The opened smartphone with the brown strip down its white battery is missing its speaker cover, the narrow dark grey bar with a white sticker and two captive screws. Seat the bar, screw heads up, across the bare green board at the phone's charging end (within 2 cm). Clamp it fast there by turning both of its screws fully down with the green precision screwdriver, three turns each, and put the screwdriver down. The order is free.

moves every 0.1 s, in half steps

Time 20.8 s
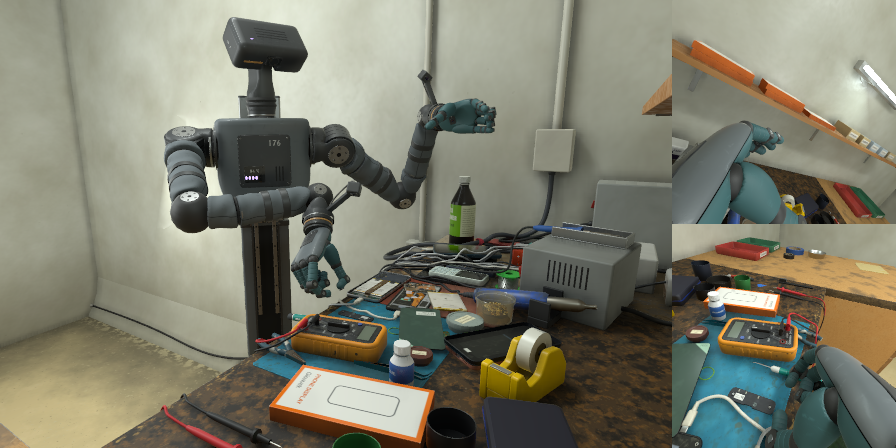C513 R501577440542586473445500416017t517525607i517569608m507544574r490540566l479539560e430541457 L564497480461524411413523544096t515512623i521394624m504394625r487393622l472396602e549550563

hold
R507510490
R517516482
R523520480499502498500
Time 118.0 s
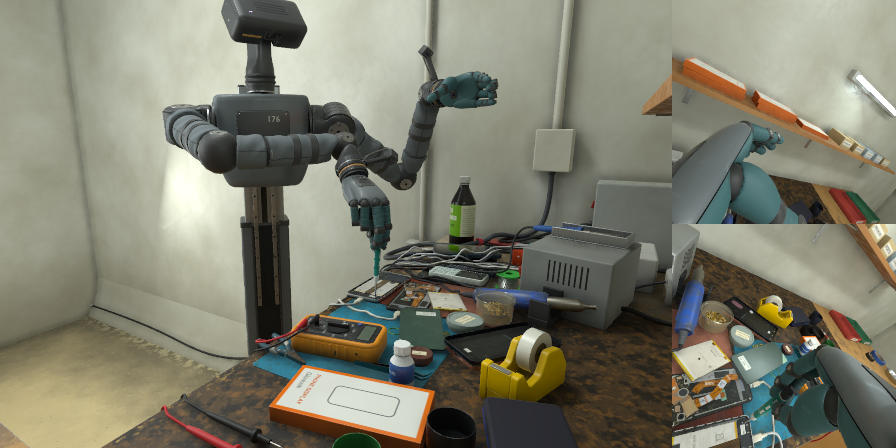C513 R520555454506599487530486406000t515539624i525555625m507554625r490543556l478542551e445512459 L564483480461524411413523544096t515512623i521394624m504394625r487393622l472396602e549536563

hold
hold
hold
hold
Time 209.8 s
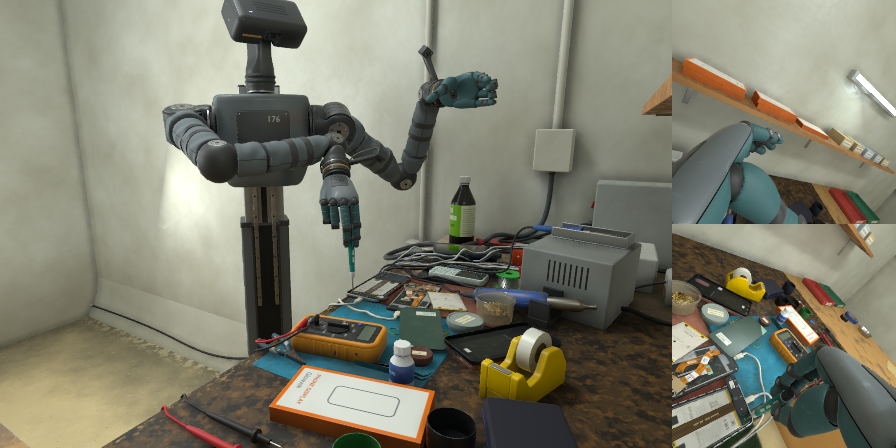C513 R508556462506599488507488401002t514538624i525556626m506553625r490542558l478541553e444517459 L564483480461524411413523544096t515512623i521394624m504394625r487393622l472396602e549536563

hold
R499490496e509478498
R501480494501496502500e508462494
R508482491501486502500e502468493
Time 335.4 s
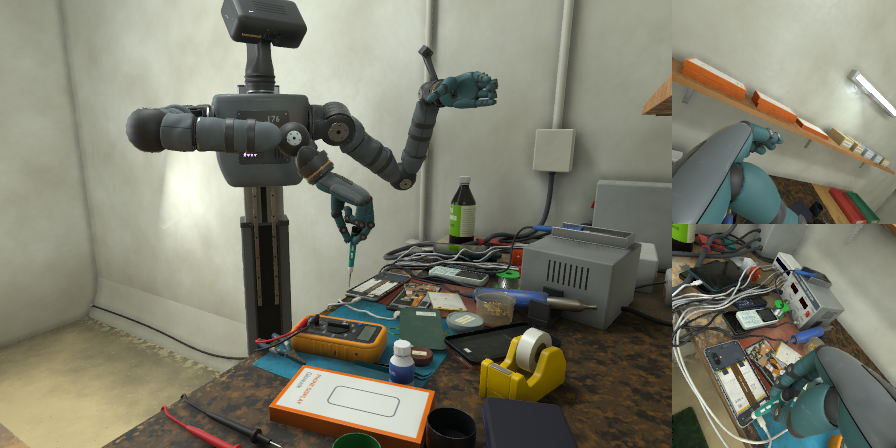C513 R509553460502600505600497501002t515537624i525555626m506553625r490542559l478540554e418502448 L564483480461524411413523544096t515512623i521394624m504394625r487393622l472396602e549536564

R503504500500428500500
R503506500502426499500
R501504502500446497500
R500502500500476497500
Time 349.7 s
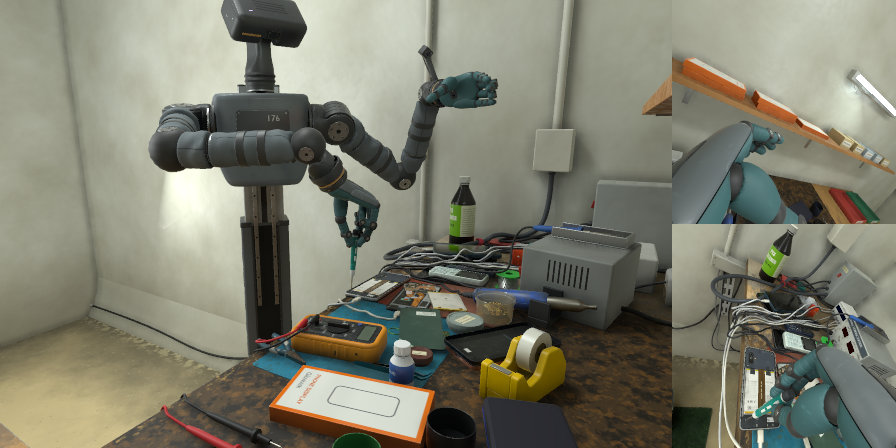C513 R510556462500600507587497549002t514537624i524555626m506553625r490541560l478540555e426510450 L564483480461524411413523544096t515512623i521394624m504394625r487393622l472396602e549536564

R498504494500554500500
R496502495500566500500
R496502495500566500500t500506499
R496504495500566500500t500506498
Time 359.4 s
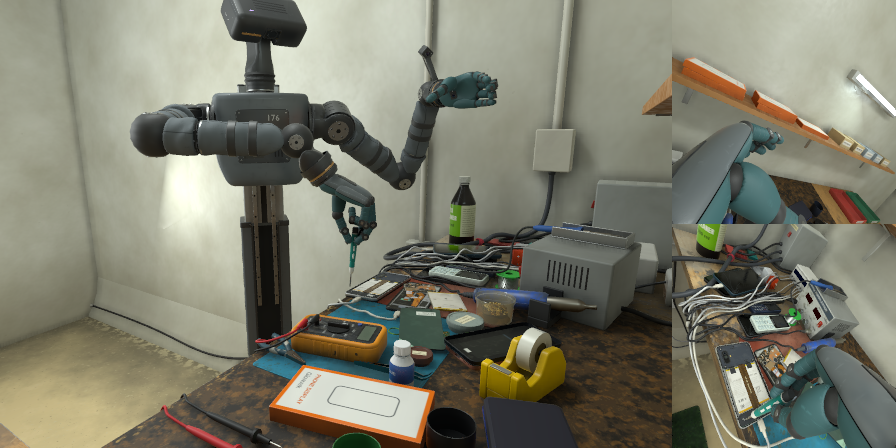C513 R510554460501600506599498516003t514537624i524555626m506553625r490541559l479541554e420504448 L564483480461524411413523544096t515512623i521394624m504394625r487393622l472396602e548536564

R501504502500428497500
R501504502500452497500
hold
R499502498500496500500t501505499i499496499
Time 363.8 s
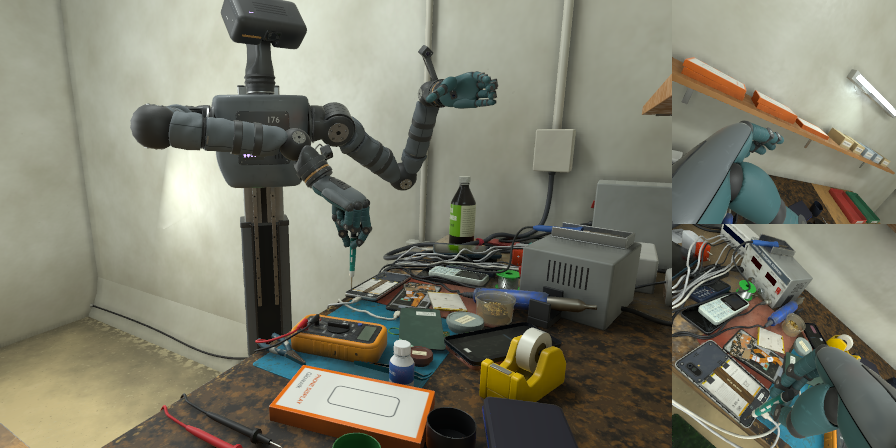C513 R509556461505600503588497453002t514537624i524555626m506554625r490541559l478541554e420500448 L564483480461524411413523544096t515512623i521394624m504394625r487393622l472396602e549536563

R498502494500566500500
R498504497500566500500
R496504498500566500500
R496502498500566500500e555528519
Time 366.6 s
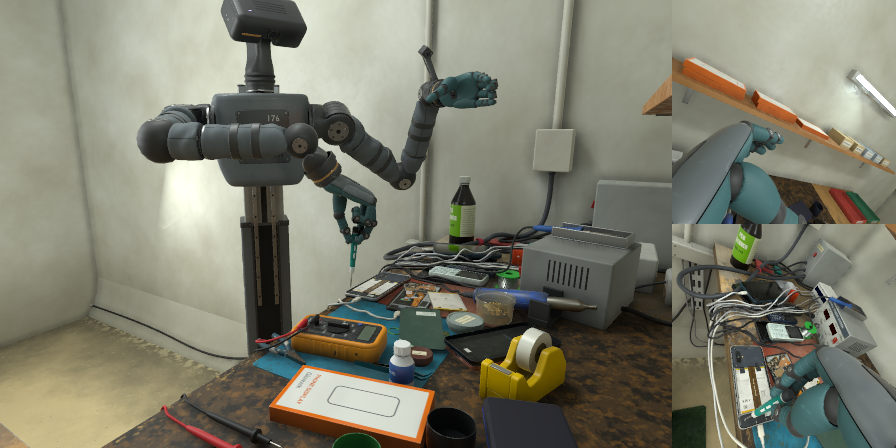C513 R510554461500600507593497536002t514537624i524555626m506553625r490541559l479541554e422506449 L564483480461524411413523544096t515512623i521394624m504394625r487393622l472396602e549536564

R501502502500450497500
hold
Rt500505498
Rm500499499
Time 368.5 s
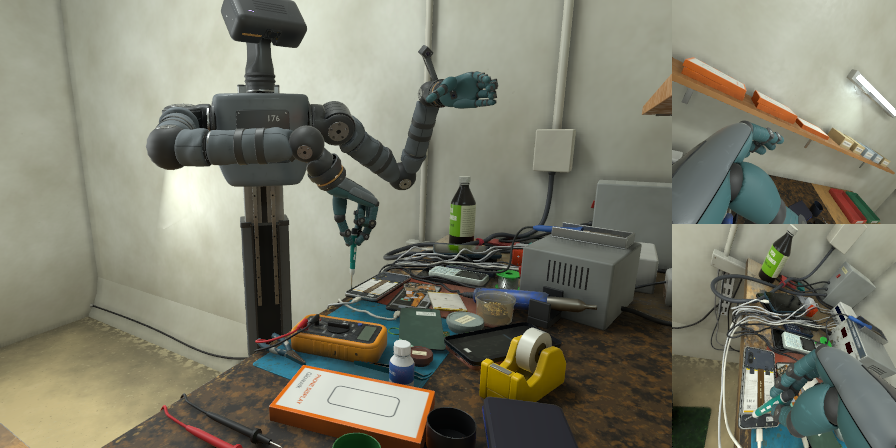C513 R510555461501600506587496549003t514537625i524555626m506554625r490541560l478541555e425509450 L564483480461524411413523544096t515512623i521394624m504394625r487393622l472396602e549536564

R500510497
R499508496
R499506496
hold
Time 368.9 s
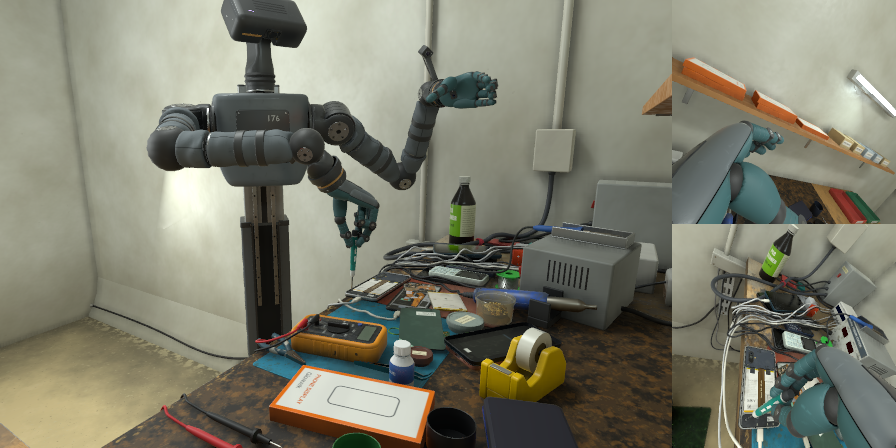C513 R510556461501600506587496549003t514537625i524555626m506554625r490541560l478541555e425510450 L564483480461524411413523544096t515512623i521394624m504394625r487393622l472396602e549536564

hold
R499504496501526502500t500506498
R498504494501554502500r500500499l501500499e463470488
R495504494500566500500t501506498m500497499
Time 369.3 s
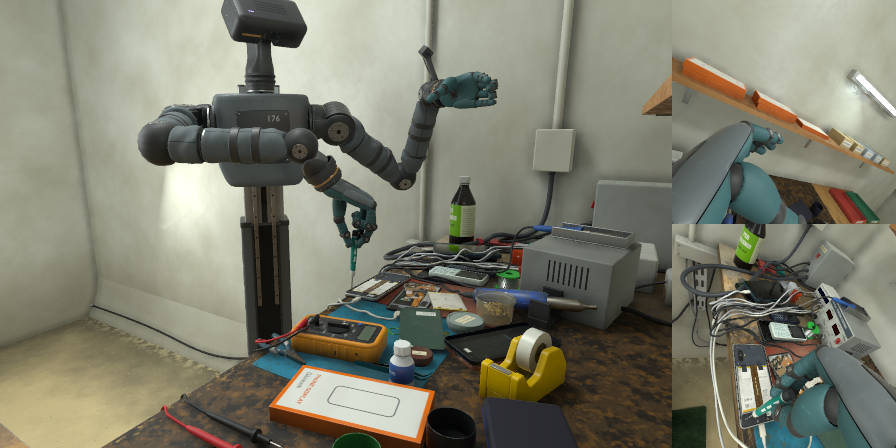C513 R510556461501600506597497525002t514537624i524555626m506554625r490541560l478541554e422508449 L564483480461524411413523544096t515512623i521394624m504394625r487393622l472396602e549536564

R496504495500566500500
R498504497500566500500
R496506495500566500500
R496504495502566499500
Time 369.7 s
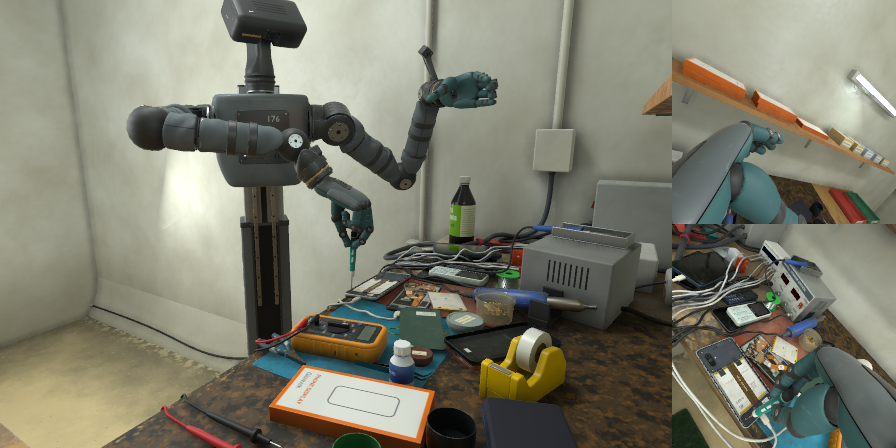C513 R509556461504600504597497477002t514537624i524555626m506553625r490541560l479541554e418501448 L564483480461524411413523544096t515512623i521394624m504394625r487393622l472396602e549536564

R498504494502568499500
R498504494500568500500
R498504497501568502500
R498504497501566502500
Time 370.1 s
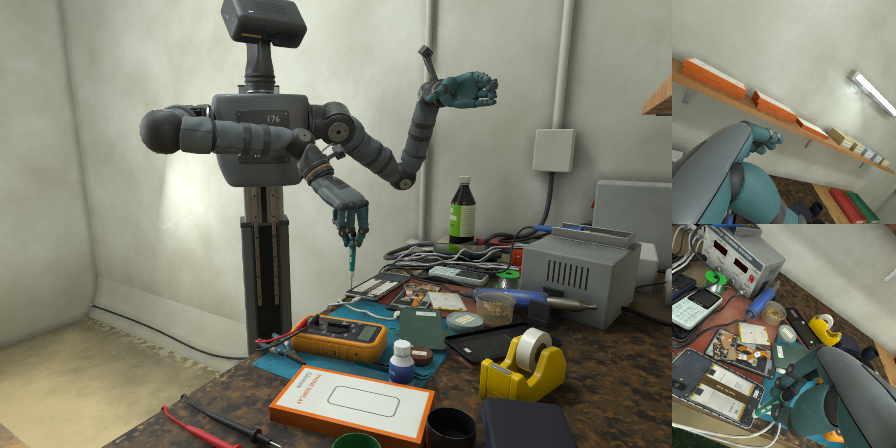C513 R509556460506600502574497433002t514537624i524555626m506553625r490541560l479541554e423502449 L564483480461524411413523544096t515512623i521394624m504394625r487393622l472396602e549536564

R496504498500566500500
R495504496500568500500e559528521
R496504498501568502500
R497504500501566502500
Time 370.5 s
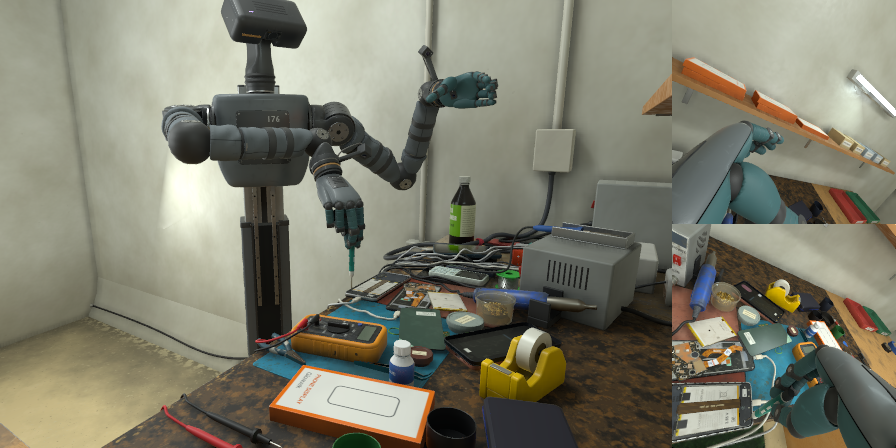C513 R508556460507600499533497406002t514537624i524555626m506554625r490541560l479541554e434507452 L564483480461524411413523544096t515512623i521394624m504394625r487393622l472396602e549536564

R496504501501562502500e559504528
R497504500500538500500
R498504497500514500500
Rt502504499i499497499m500498499
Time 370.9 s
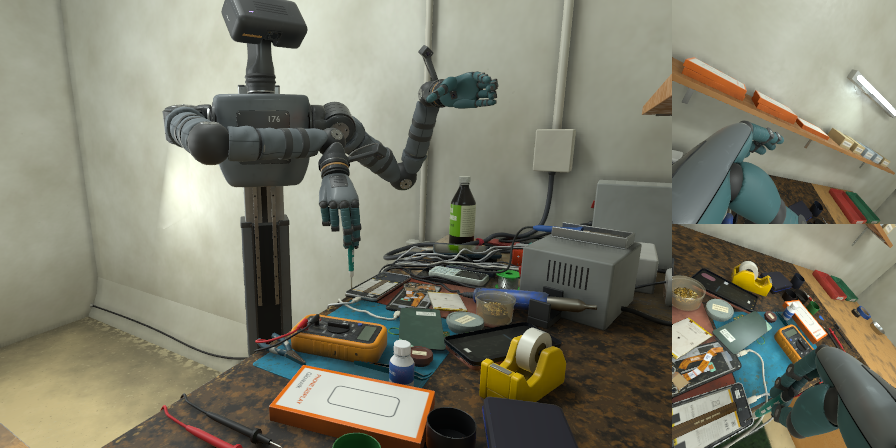C513 R508556460506600497509496401002t514537624i524555626m506554625r490541560l479541554e442508456 L564483480461524411413523544096t515512623i521394624m504394625r487393622l472396602e549536564

hold
R500502497t502506499i499496499m500497499
R500486497t502507498i498495498
R498470497499500498500m499496498r500501499l500500499
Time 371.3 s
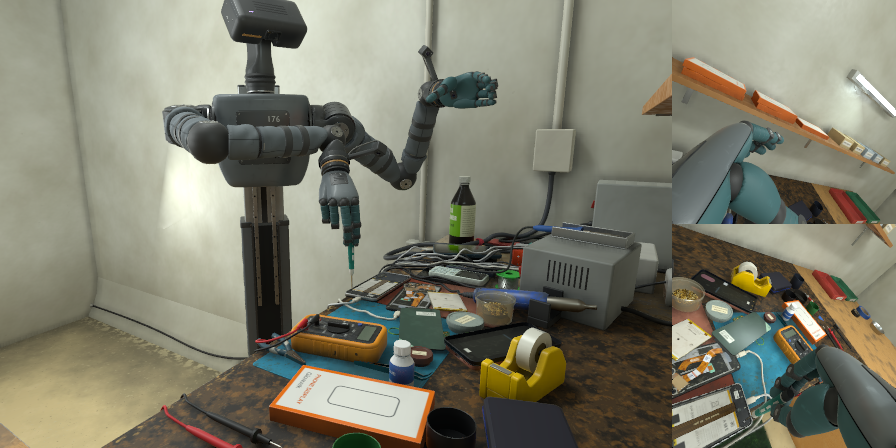C513 R508553460506600497509497401002t515537624i524555626m506553625r490541559l479541554e442507456 L564483480461524411413523544096t515512623i521394624m504394625r487393622l472396602e549536564

R494472492494504489500
R490486487491508479500m500497499r500501498e486490491
R487496483489510473500m500498499e476502488
R487502480487512470500e474512489
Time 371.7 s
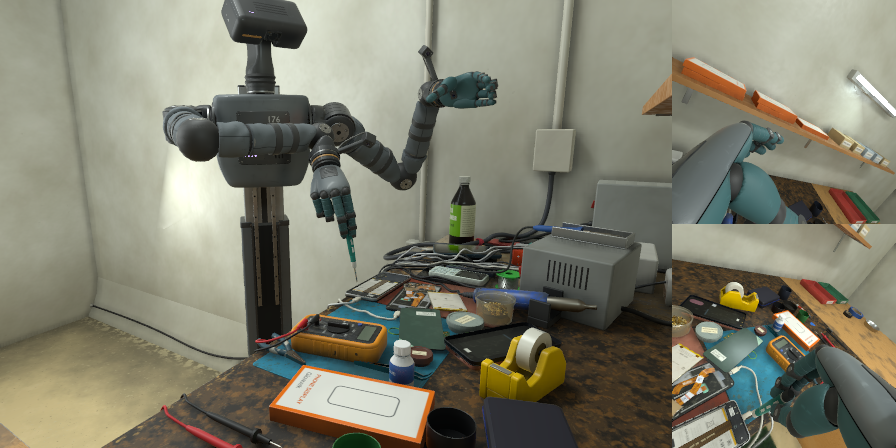C513 R506550457522597489502488401002t515537624i524555626m506553625r490542558l478541553e437506453 L564483480461524411413523544096t515512623i521394624m504394625r487393622l472396602e549536563

R487506480489512468500
R487508483489512468500e476530495
R487508483486512468500e476542498
R487506483486512468500e481538502
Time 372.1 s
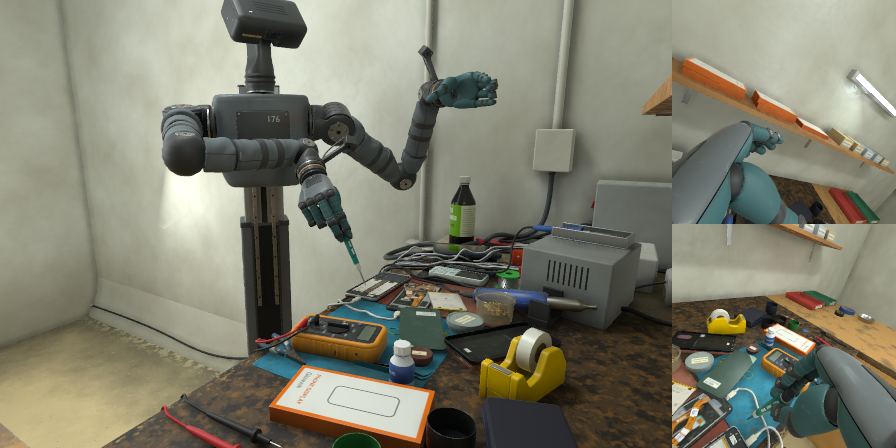C513 R504550453543587477489479403002t515537624i524555626m506553625r490542558l478541553e431513452 L564483480461524411413523544096t515512623i521394624m504394625r487393622l472396602e549536564

R487506483487512470500t500507498l500501499
R488508481487512470500
R488510481489512468500
R488510481489512468500e482536506
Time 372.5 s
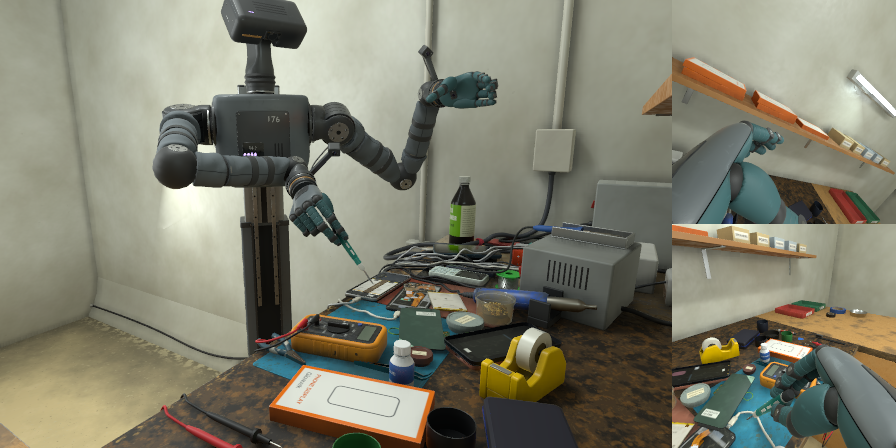C513 R503551450559572464475474407002t514537624i524555626m506553625r490542557l478541552e426519452 L564483480461524411413523544096t515512623i521394624m504394625r487393622l472396602e549536563

R488512481486512468500e483548513
R487514480486512468500e483552518
R488514481487512467500e483552521
R488514481487512470500e484554525
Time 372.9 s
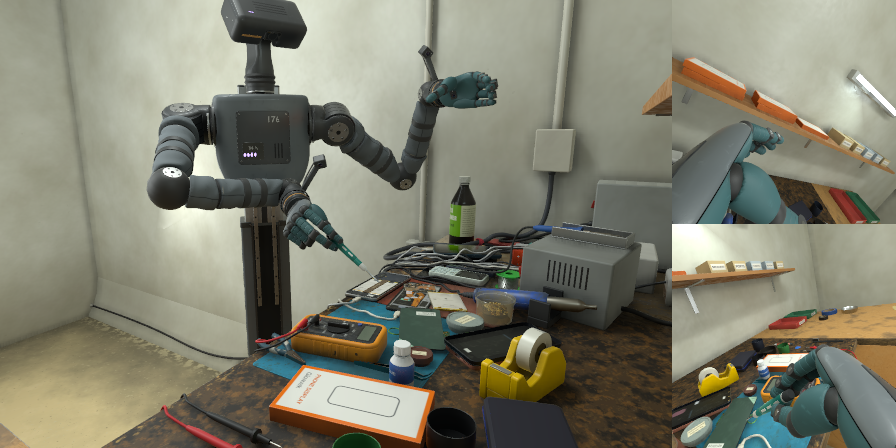C513 R500552445571552452460473412002t514537624i524555626m506553625r490542557l478541552e421529455 L564483480461524411413523544096t515512623i521394624m504394625r487393622l472396602e549536564

R491514482487512470500e486552528
R490514480487512467500e487550530
R490514480487512467500e488548534
R491514482486512468500e492546536
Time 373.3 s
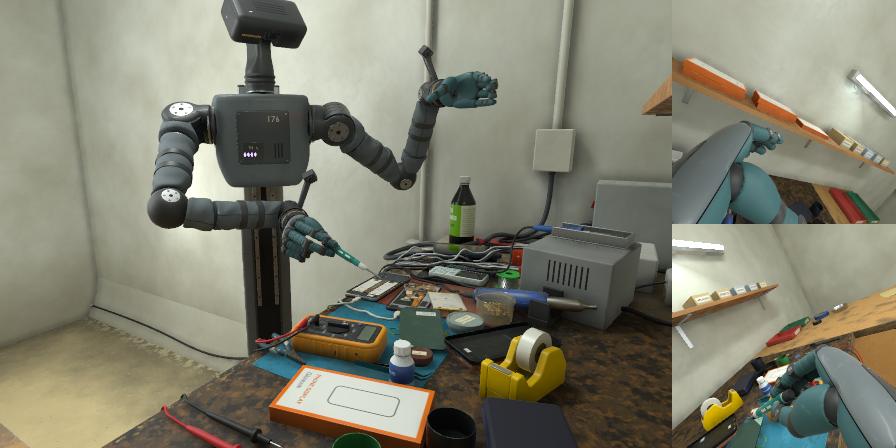C513 R499554441575529441446476419002t514537624i524555626m506553625r490542557l478541552e417540462 L564483480461524411413523544096t515512623i521394624m504394625r487393622l472396602e549536564

R491514482487512470500e496544538
R492514483488510471500e497546542
R495510486491508474500e493550553
R494510489491506482500e489550558
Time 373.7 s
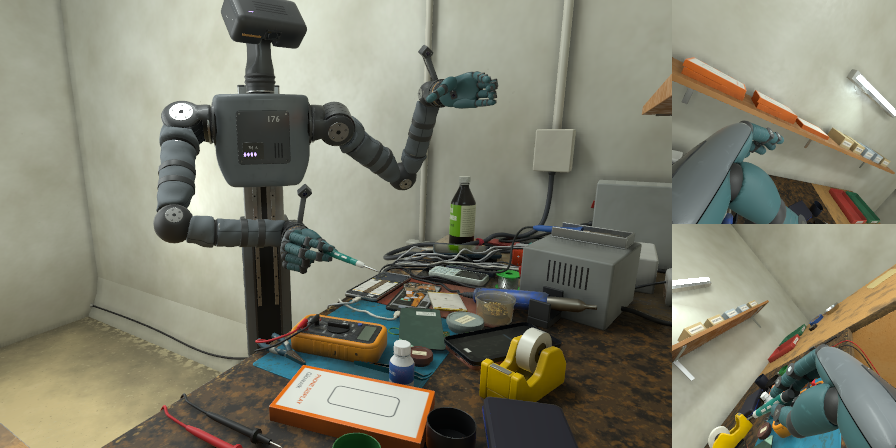C513 R497555438575509434436481425002t514537624i524555626m506553625r490542557l478541552e416550471 L564483480461524411413523544096t515512623i521394624m504394625r487393622l472396602e549536564

R494508492496504491500e492532539
hold
hold
Rt499507497i499495498
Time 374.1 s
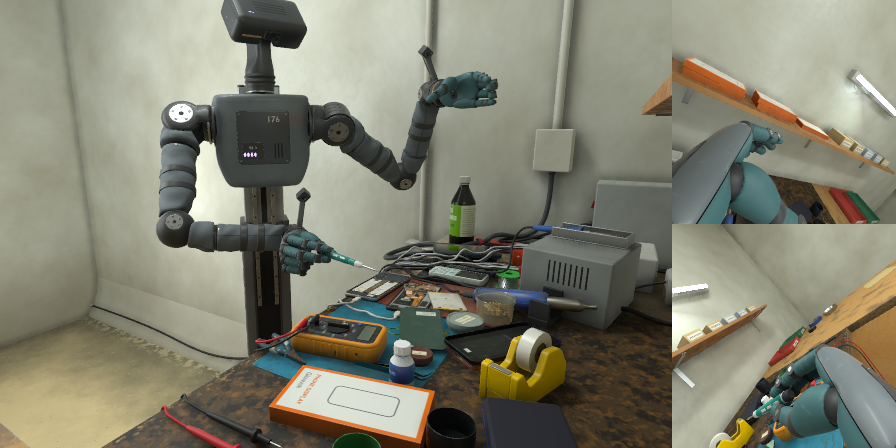C513 R497556438574506433435481426002t514537624i524555626m506553625r490542557l478541552e415554476 L564483480461524411413523544096t515512623i521394624m504394625r487393622l472396602e549536564

hold
hold
R499504498t502507498
R500504500
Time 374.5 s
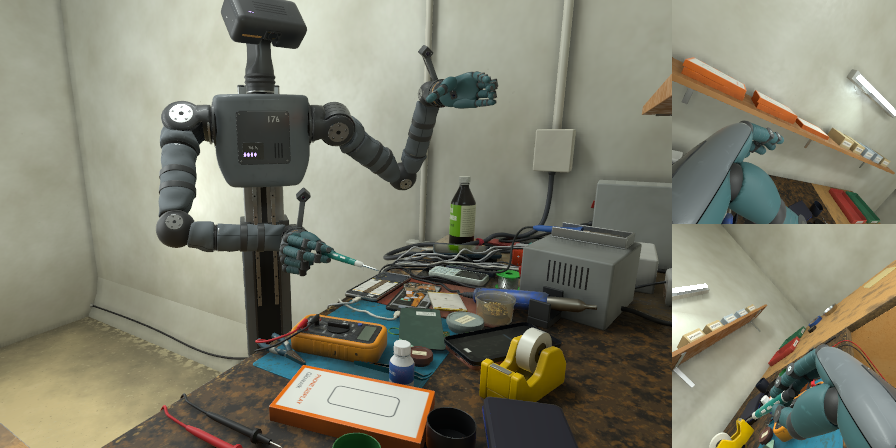C513 R497556438574506433435481426002t514537624i524555626m506553625r490542557l478541552e415554476 L564483480461524411413523544096t515512623i521394624m504394625r487393622l472396602e549536564

hold
hold
hold
R498506497 L498506497
R498518497e500518503 L498518497e496520501
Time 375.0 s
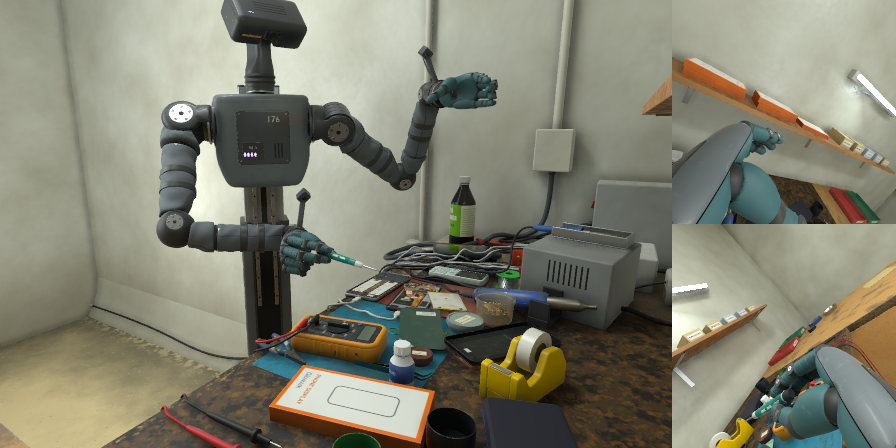C513 R497556438574506433435481426002t514537624i524555626m506553625r490542557l478541552e415554476 L564483480461524411413523544096t515512623i521394624m504394625r487393622l472396602e549536564

R499536498e500536503 L499534496e497538500
R500548497e501546504 L499546496e496548501
R500554497e502548506 L499554496e490554503
R499554498e502546506 L496554495e490554503
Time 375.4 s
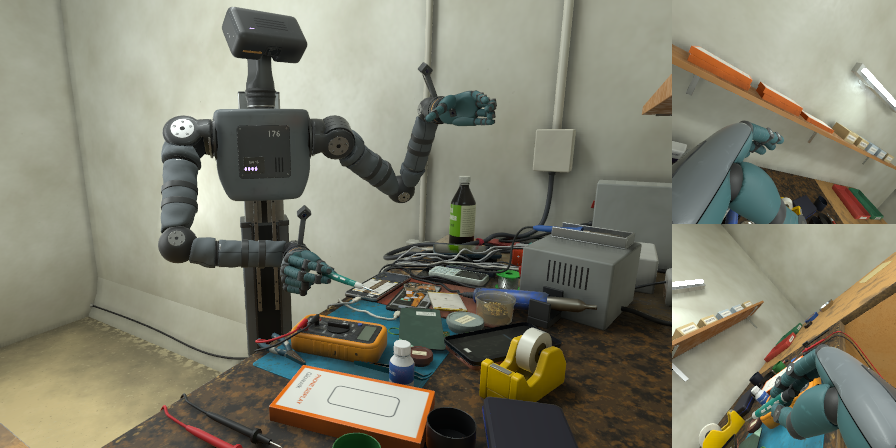C513 R497567438574506433435481426002t514537624i524555626m506553625r490542557l478541552e415562476 L564494480461524411413523544096t515512623i521394624m504394625r487393622l472396602e548545564

R499546498e501544504 L498546497e494548502
R499542498e500542503 L499540496e498544501
R499542498e501542502 L499540496e498542501
R499534498e500540500 L499532496e503538500
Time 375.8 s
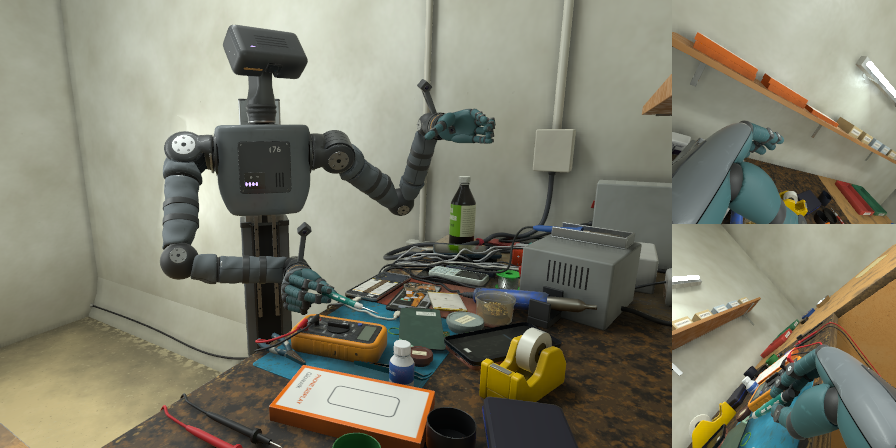C513 R497576438574506433435481426002t514537624i524555626m506553625r490542557l478541552e415572476 L564503480461524411413523544096t515512623i521394624m504394625r487393622l472396602e548554564

R499518496e500528497 L498518497e504524499
R499506496 L498506497
hold
hold
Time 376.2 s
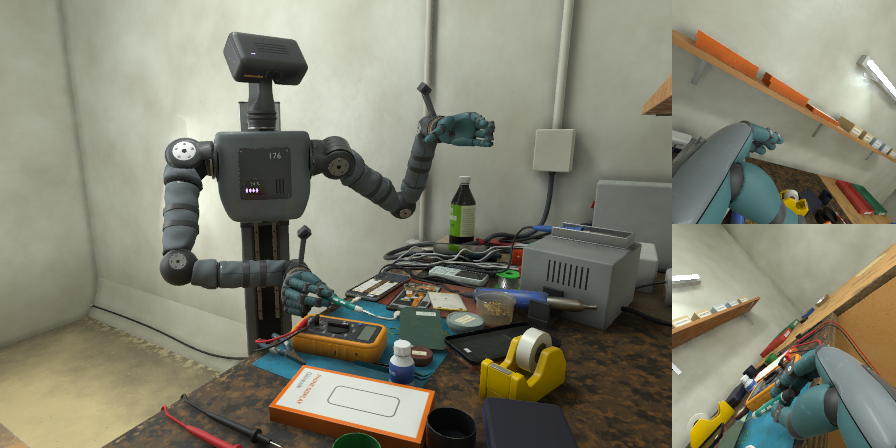C513 R497577438574506433435481426002t514537624i524555626m506553625r490542557l478541552e415575476 L564504480461524411413523544096t515512623i521394624m504394625r487393622l472396602e549557563

hold
R500510497e501508512
R504516495e501514522
R505518494e502518529
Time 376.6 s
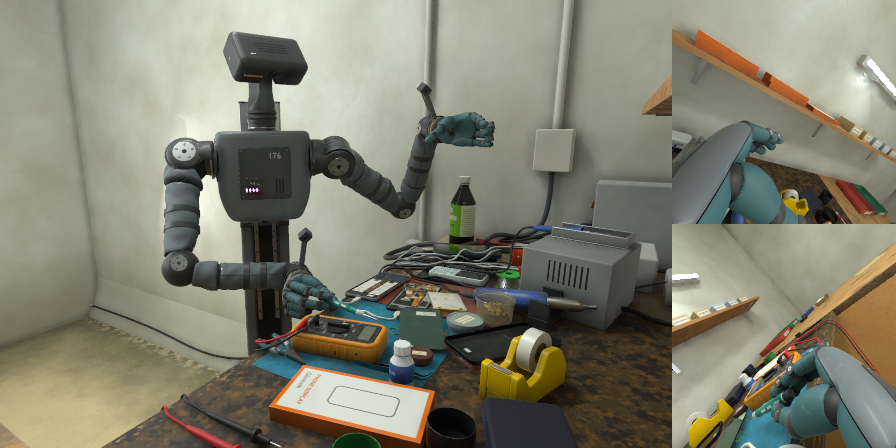C513 R498578438574506433435481426002t514537624i524555626m506553625r490542557l478541552e415576478 L564504480461524411413523544096t515512623i521394624m504394625r487393622l472396602e549557564

R505520496e503520533
R504518495e503518533
R502514496e502514529
R500510497t500507498e502510519
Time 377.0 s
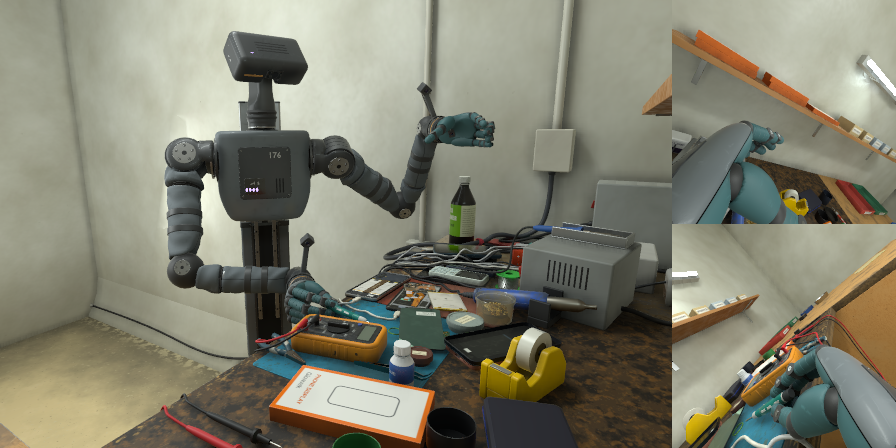C513 R498581437574506433435481426002t514537624i524555626m506553625r490542557l478541552e415580484 L564504480461524411413523544096t515512623i521394624m504394625r487393622l472396602e549557564

Re502504509
hold
hold
Rt500505499i499496499
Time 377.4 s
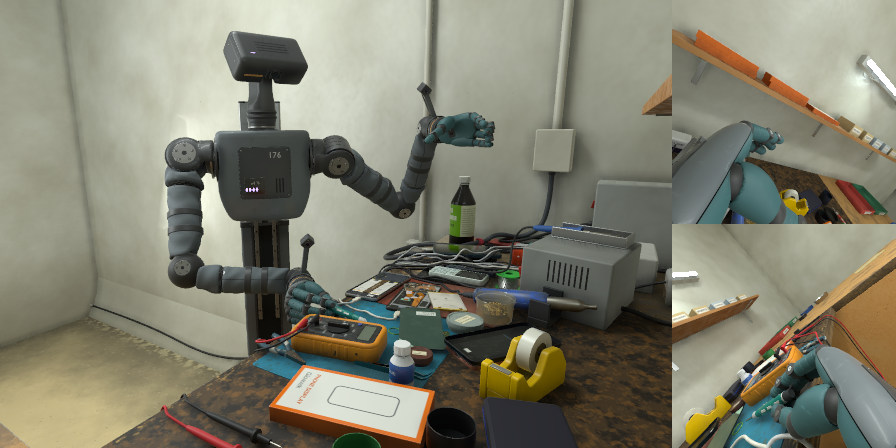C513 R498581437574506433435481426002t514537624i524555626m506553625r490542557l478541552e415580484 L564504480461524411413523544096t515512623i521394624m504394625r487393622l472396602e549557564

Rt500502500i500499500m500499500
Rt500499500i500501500m500501500
Ri500501500m500502500
Rt500498500i500502500m500502500
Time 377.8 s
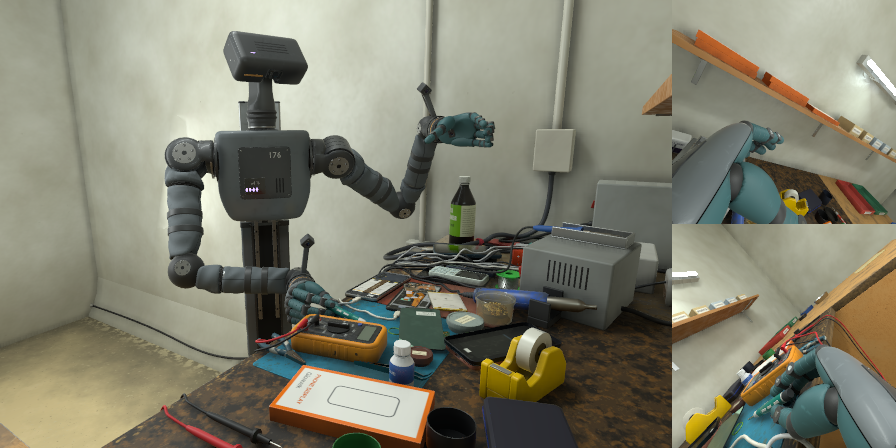C513 R498581437574506433435481426005t514536624i525557626m506554625r490542557l478541552e415580484 L564504480461524411413523544096t515512623i521394624m504394625r487393622l472396602e549557564

Rt500497500i500502500m500503500
Rt500494500i500508500m500508500r500499501l500499501
Rt501493500i499510499m500512500r500500503l501499504
Rt501494500i499507499m500509500r500500504l500500503
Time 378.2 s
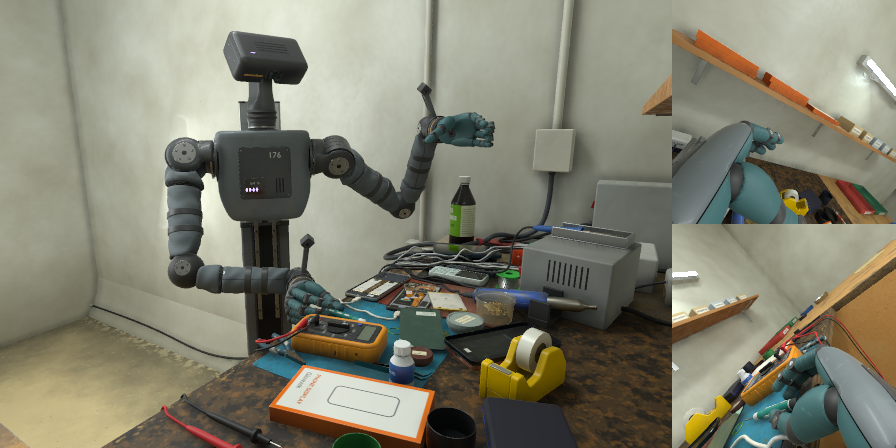C513 R498581437574506433435481426020t514529624i524565626m506564625r490542559l478540554e415580484 L564504480461524411413523544096t515512623i521394624m504394625r487393622l472396602e549557564

Rt501497500r500499503l500500503
Rr500500502
Rr500500502l500500502
Ri500499500r500500502
Rr500500502
Rr500500502l501500501
hold
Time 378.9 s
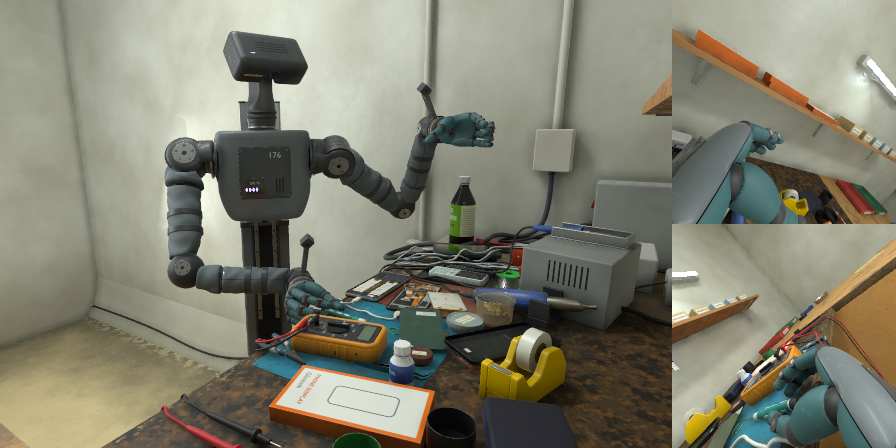C513 R498581437574506433435481426023t515528624i524565625m506566625r490542564l478541558e415580484 L564504480461524411413523544096t515512623i521394624m504394625r487393622l472396602e549557564

Rt501499501m501499501r500499501
R499500498t501495501i500504501m501503501r500499501l500499501
R491488502500502500500t501488500i500510500m500509500
R482472506t501481499i500514500m500514500
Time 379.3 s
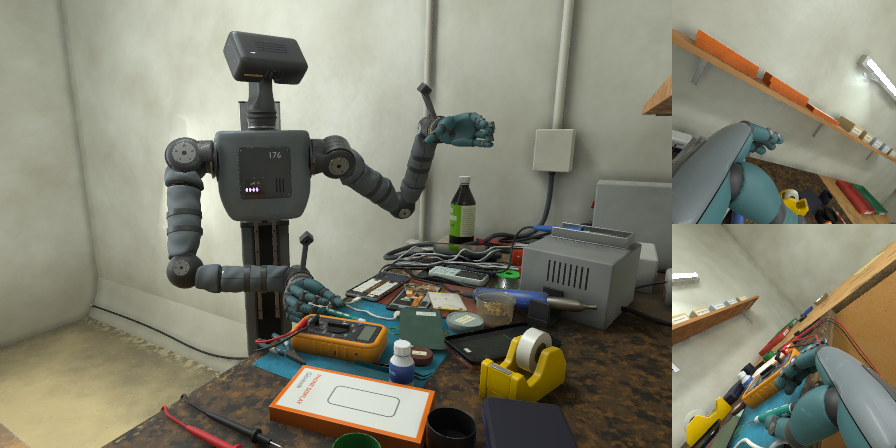C513 R497579438574506433435481427037t516520625i524572626m506572625r490541565l478540559e415580484 L564504480461524411413523544096t515512623i521394624m504394625r487393622l472396602e549557564

R472454509502500503500t500487500l501499501
R462438506506500508500t499495500e466496488
R454432500512500516500t499501500e465492481
R451430495515500523500t499503500e473488478
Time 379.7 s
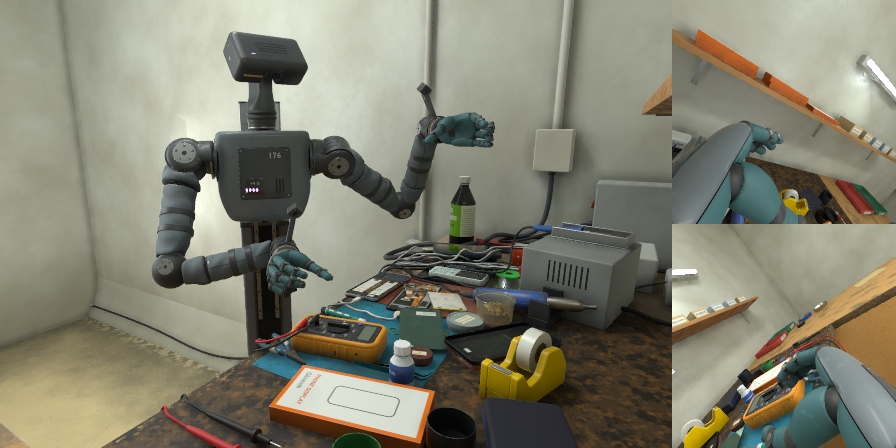C513 R489566439573518434436480425053t515512624i524580625m506580625r490540566l479539560e408579482 L564504480461524411413523544096t515512623i521394624m504394625r487393622l472396602e549557564

R450430490515502526500e485484477
R453434491515502526500t500501500e496482475
R462446494513500520500
R474464495509500516500e511496492
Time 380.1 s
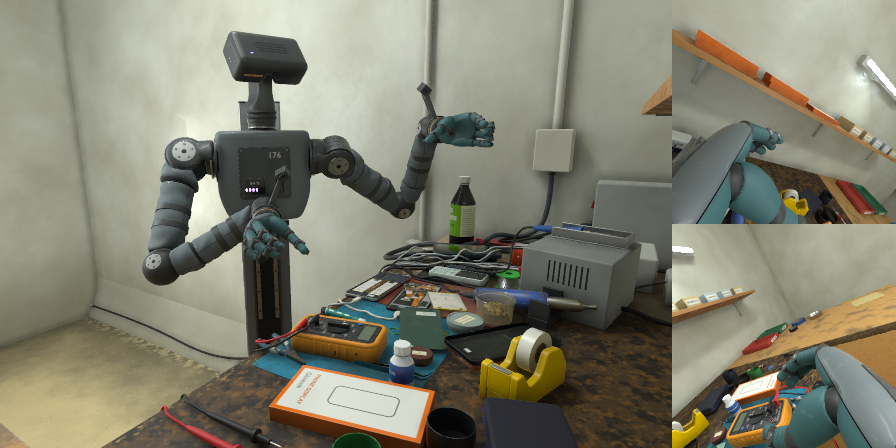C513 R479553438568537436440478423052t515513624i524580625m506580625r490540566l479539560e405575476 L564504480461524411413523544096t515512623i521394624m504394625r487393622l472396602e549557564

R486482495504500509500e511502502
hold
hold
hold
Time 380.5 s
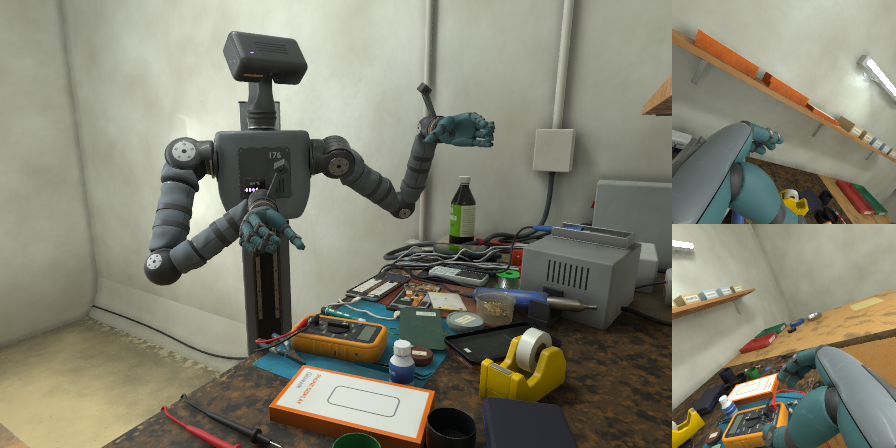C513 R478551438567539437441477423052t515513624i524580625m506580625r490540566l479539560e406575476 L564504480461524411413523544096t515512623i521394624m504394625r487393622l472396602e549557564

hold
hold
hold
hold
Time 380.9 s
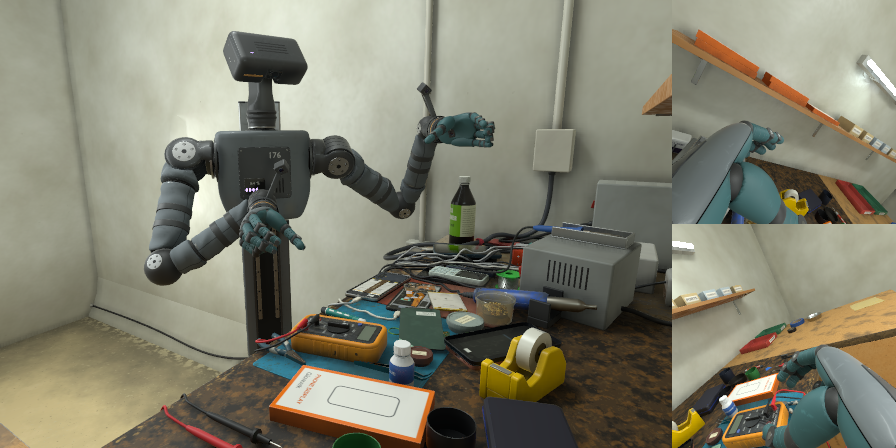C513 R478551438567539437440477423052t515513624i524580625m506580625r490540566l479539560e406575476 L564504480461524411413523544096t515512623i521394624m504394625r487393622l472396602e549557564

hold
hold
hold
hold
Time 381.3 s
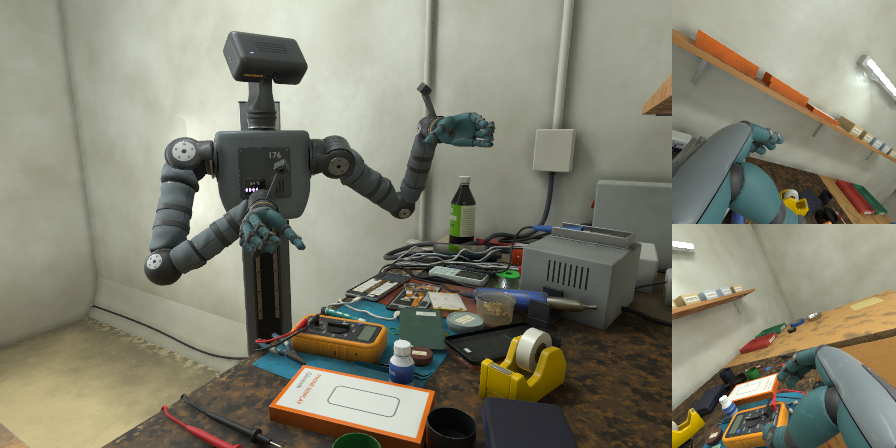C513 R478551438567539437440477423052t515513624i524580625m506580625r490540566l479539560e406575476 L564504480461524411413523544096t515512623i521394624m504394625r487393622l472396602e549557564

done
